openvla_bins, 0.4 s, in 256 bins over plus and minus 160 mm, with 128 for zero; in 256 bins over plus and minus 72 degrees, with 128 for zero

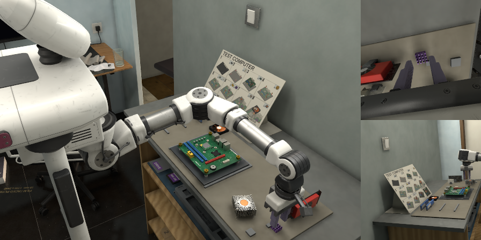R 300 305 946, 1 83 55, -84 31 -45, 34. Base. Camera 827, 0 -84 -55

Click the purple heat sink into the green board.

127 139 135 128 127 128 78 128 128 128
